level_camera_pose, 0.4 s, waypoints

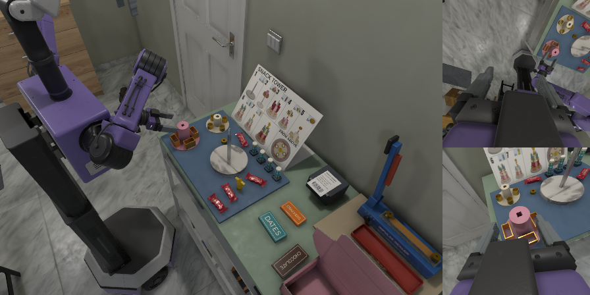R -224 923 932, 82 50 27, 31 0 -95, 81. L -372 513 1159, 0 100 0, 67 0 -74, 94. Base. Camera 1056, 0 76 65, 100 0 0
R444731483582550527531500405081 L407628540500600500567500426094 B500500500

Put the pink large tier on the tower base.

R456742485584547526530500405081 L407628539
